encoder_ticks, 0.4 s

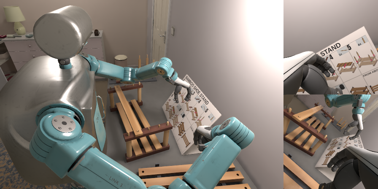R joints 62 35 -37 84 86 -91 -49, 519 -189 236, 0 0 -100, 11 99 1, 44, tips 15 17 124, 21 76 125, 4 76 126. L joints 61 23 -45 101 30 -95 59, 569 113 251, 3 -17 -98, -99 -15 0, 43, tips 15 -18 124, 21 -76 125, 4 -76 126. Torso joints 335. Base. Camera 207 -556 767, 17 82 -55, 98 -20 0
2749,2444,1629,3005,3026,1011,1495,44,15,17,124,21,76,125,4,76,126,2747,2305,1533,3200,2391,965,2725,43,15,-18,124,21,-76,125,4,-76,126,335,0,0,2048

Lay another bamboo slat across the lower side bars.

2734,2446,1628,3004,3021,1022,1484,45,15,16,124,21,76,125,4,76,126,2747,2305,1533,3199,2390,965,2725,43,15,-18,124,21,-76,125,4,-76,126,335,0,0,2048
